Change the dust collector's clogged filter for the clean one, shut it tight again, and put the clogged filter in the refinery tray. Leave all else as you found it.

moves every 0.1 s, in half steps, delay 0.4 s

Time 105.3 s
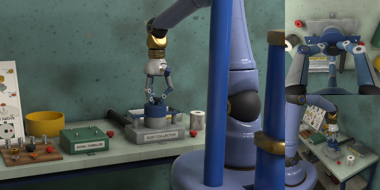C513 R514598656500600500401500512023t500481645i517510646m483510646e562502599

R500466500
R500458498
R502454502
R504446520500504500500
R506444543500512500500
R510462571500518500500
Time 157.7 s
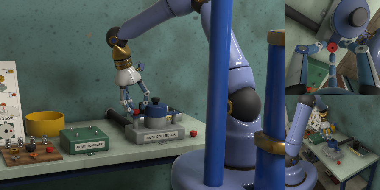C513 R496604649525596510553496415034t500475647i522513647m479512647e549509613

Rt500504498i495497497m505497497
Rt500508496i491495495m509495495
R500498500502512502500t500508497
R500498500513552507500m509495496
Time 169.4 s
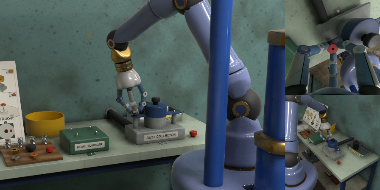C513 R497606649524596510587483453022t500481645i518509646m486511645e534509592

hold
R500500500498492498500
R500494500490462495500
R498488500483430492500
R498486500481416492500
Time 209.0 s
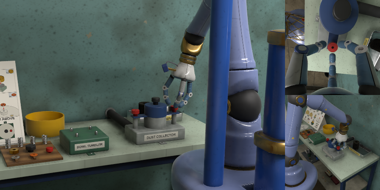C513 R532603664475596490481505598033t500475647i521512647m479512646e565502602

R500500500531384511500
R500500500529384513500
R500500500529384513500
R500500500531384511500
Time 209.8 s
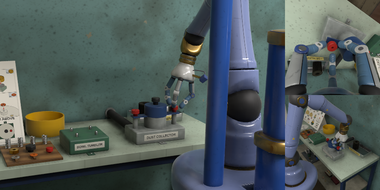C513 R532604664475596489411473462033t500475647i521512647m479512646e567502603

R500504500508468503500
R498504500508472503500
R500504500508472503500
R500504500508472503500
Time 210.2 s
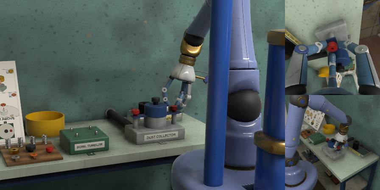C513 R532605664475596490466481408033t500475647i521512647m479512646e568502603

R500506500508472503500m499501501e513502507
R498506498506472503500t500502500i498499500m501500501e535504513
R500504500504482502500t500505500i496498500m503499501
Rt500505500i496498500m503499501
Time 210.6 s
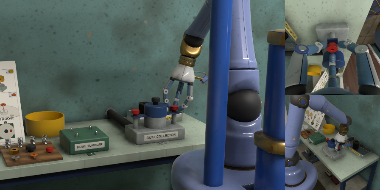C513 R532605664476596490489486402033t500475647i521512647m479512646e568502604

Rt500505500i496498500m500501500
R500500500t500502499i497498498m503498498
Rt500505497i493496496m508495496
R500500498500504498500t500507496i490494495m511493494
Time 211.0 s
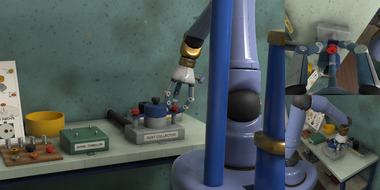C513 R532606664475596489507491401029t500477647i520511647m480511647e573503606

R500500500490542495500m510494495
R500498500479588492500i492496496
R500498500471612489500i491498496m508492496
R500500500469616487500t500505498i491499496m507492496
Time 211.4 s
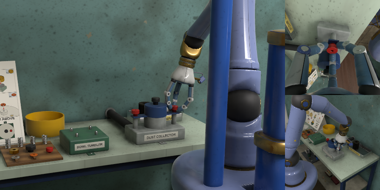C513 R532606664475596489507491401024t500480646i517509646m483510646e573503606

R500498500469616487500t500506498i490498496m508491496
R500498500471616487500m508491495
R500500500471616487500
R500500500469616489500m508491495
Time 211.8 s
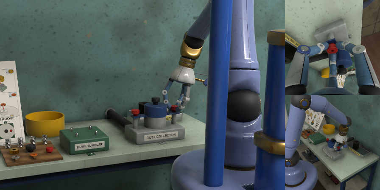C513 R532606664475596490446477419022t500481645i517508646m484512646e572503605

R500500500469616489500
R500500500469616489500
R500500500469618489500i489498495m506491496
R502500500469618489500
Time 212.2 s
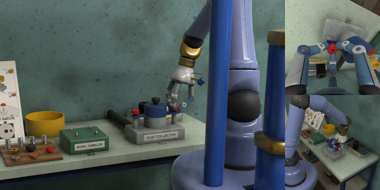C513 R532606664476597490403475494022t500481645i517509646m484511646e570502604

R502502500469616487500
R502502500469616487500
R502502498469616489500i488499494m504492498
R500500498471616489500
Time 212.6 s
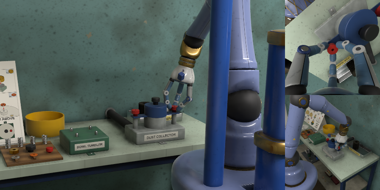C513 R532606664475596490433491574022t500481646i517508646m485510645e568502604

R500500498469616489500
R500502498469616489500
R502502498469616489500
R502502498469616487500t500508496i491498497m507495498
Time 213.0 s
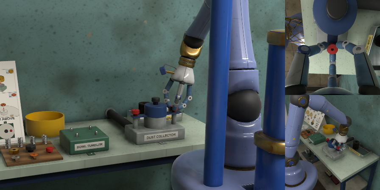C513 R532606664475596490513514598022t500480646i517508646m484509644e567502604

R500502498469616487500
R500500498469616489500i493498498
R500500496469616489500
R500502496469616489500m509494495
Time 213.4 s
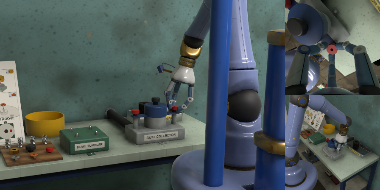C513 R532606664475596490583526549022t500479647i515509644m482508645e566502603

R500502498469616487500
R500502498471612487500
R498502498479584492500
R498500498486550497500
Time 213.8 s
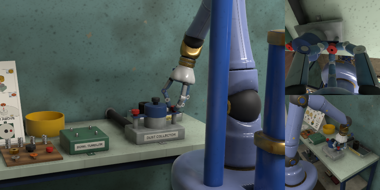C513 R532606664475596490591519463022t500480646i515509644m482508646e564502603

R498500498490532497500
R498502498492526497500
R498502498492526497500
R498502498492528497500i492501499m509492495
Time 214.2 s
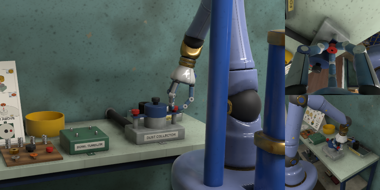C513 R532606664475596490546503411022t500481645i515508644m482509647e563502603

R498502498492528497500
R498502498492526497500e482502498
R498502498494520499500e468504495
hold
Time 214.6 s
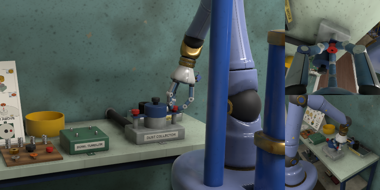C513 R532606664476596490526496404022t500481645i516508644m483510646e562502603

Rt500506498i491502498m510491494
R498502500498500500500
hold
hold
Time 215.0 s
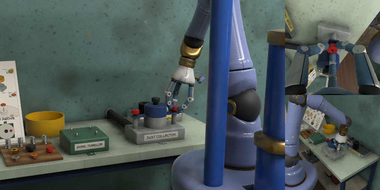C513 R532606664475596490510492401022t500481645i516508645m483510646e559503602

R498502498t500503499i495501499m505495497
Rt500499500i500499500m500499500
Ri501501500m499500500
Rt500498500i501501500m499501500
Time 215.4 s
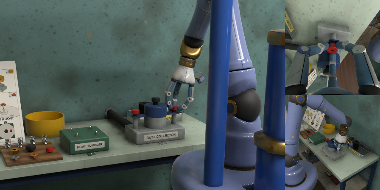C513 R532606664476596490509491401022t500481645i517508645m483510647e558503602

Rt500498500i501502500m498501500
Ri501502500m498501500
Rm497501500
hold
R500498500508476503500m497502500
R500492500519432508500m496502501
R502488500525402510500
R502486502527392510500t500501500m499500500
R502490502529392511500i501500500
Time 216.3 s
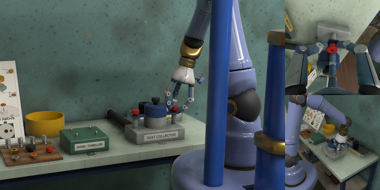C513 R532606664475596489509491401027t500478645i519510645m481511646e558503602

R502494500529392511500t500499501i501501501
R500498500529390513500t500498501i501502501
R500500500527390512500
R500500500527392510500t500498500i501502500
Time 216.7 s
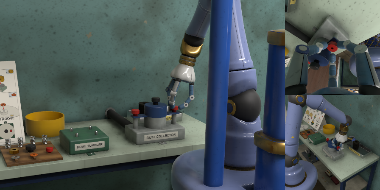C513 R532604664475596489566508425030t500478646i519510645m478513647e560502601

R500500500529392511500
R502500500529390513500i501501500
R502500500527390512500
R498502500528390502500
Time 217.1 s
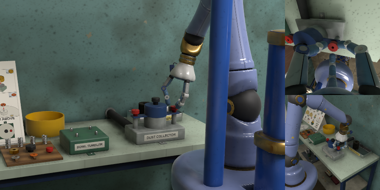C513 R532604664475596489597525499031t500477646i520511646m478512646e562502601

R494504497531390489500
R492508495530388479500
R492512495527388472500
R494512497518414475500t500504500i496498500m504498500
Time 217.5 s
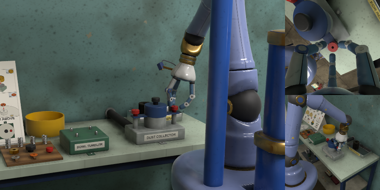C513 R532604664475596489563524574033t500475646i521512646m478512646e563502602

R496506500509458489500
Rt500504500i496498500m504498500
R500500500500500500500t500500501i500499500m501500500
Rt500506498i493495497m508495497
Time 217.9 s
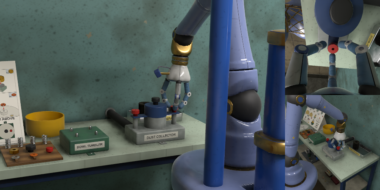C513 R532606664494600497487502599034t500475646i521512646m478512646e562502600

Rt500512495i485491492m515491492
R500498500500522500500t500510495i488493493m513492493
R500498500500558500500t500511494i486492492m516492491
R500498500500582500500t500513494i483491491m518489490
R502498500500586500500t500513494i480493490m518487489
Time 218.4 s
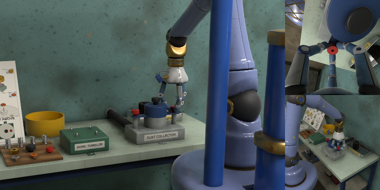C513 R531607664500600500469500595023t500481646i516509646m483510646e561502600

R502498500500580502500i479496490m516484489
R500498500500568502500t500513493i476497488m515482488
R500498500500548500500t500516492i473497486m517480486
Rt500518490i470496483m519478483
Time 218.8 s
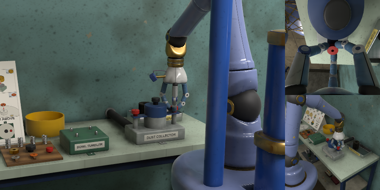C513 R531607664500600500512500599020t500483645i518505645m486513645e560502600

R500498500500506500500t500519490i469496482m520476482
hold
Ri468497482m520475482
Rt500509495i483496492m512489492
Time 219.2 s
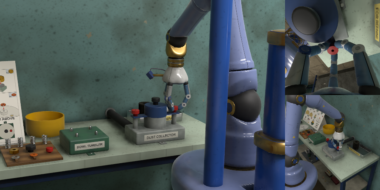C513 R531607664500600500552500585020t500483645i518504645m487513645e560502599

Rt500499500i500499500m501500500
Ri501500500m499500500
Rt500499500i501502500m498500500
Rt500499500i501502500m498500500
Rt500498500i501502500m498500500
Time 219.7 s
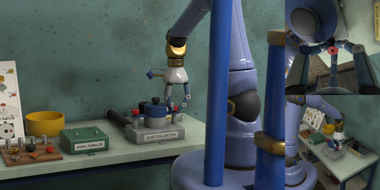C513 R531607664500600500553500585021t500482645i518503645m487514645e560502599

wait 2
Rt500499500i501502500m499500500
Rt500498500i501504500m497499500
R500490498t500493501i504507501m492500501
R500476498t500488501i509509501m488503501
R504462502502496500500t500486501i511509501m487505501
R507456507508490501500
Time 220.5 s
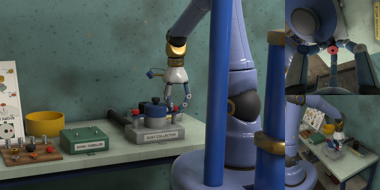C513 R531607664500600500553500585028t500479645i521506645m484515646e560502599

R519446516520478502500i504504500
R530432525534460503500
R539426534546446502500
R545426540552442497500
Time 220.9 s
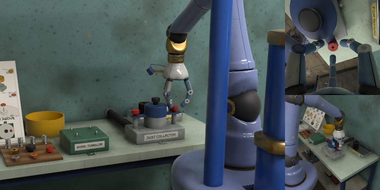C513 R532602664500600501552499585049t500467647i529515646m473517647e561501597

R545430540555444491500
R541436538553448487500
R533446531545458486500
R526462524535470489500
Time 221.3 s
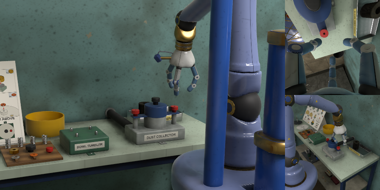C513 R537588670494597523528479594059t500462647i533519647m468519647e571499585

R515478515521482492500
R505490506
R502498502502500498500
hold
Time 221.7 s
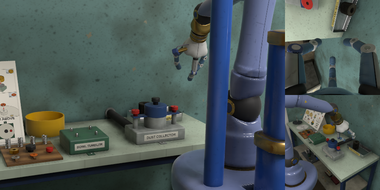C513 R546574678487583553490445583059t500462647i533519647m468519647e581499571

hold
hold
hold
hold
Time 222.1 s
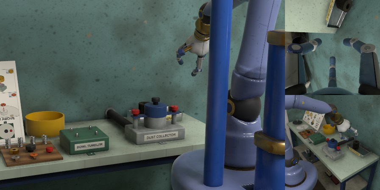C513 R547571681485579560481438576059t500462647i533519647m468519647e583500569

hold
hold
hold
hold
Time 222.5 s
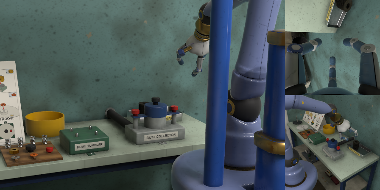C513 R548571681485579560481438576059t500462647i533519647m468519647e583500569

hold
hold
hold
hold
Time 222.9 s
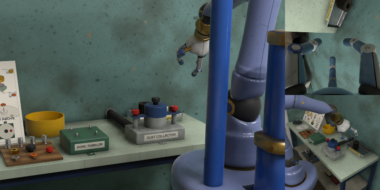C513 R548571681485579560481438576059t500462647i533519647m468519647e583500569

done
